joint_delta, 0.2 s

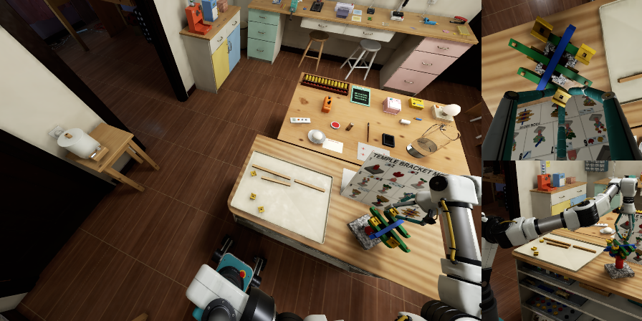R joints 127 53 -105 71 102 -100 -35, 682 -489 191, -1 0 -100, 62 79 -1, 31, tips 0 -22 198, 20 11 199, -19 11 199. Torso joints 193. Base. Camera 221 23 932, 41 25 -88, 50 -87 -1

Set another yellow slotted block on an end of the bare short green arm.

R497503500504499503502485t500501500i492497498m507499498 B500500500
